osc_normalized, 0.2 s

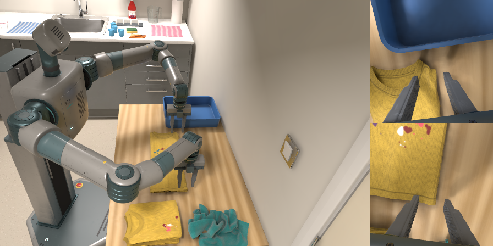R 662 -93 823, 0 0 -100, 96 28 0, 50. L 553 284 824, 0 0 -100, 96 28 0, 50. Base. Camera 704 -914 1798, -7 79 -61, 98 16 8

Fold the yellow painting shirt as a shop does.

[-0.018, 0.016, 0.150, 0.000, 0.000, 0.000, 0.22, 0.010, -0.026, 0.150, 0.000, 0.000, 0.000, 0.22, 0.000, 0.000, 0.000]
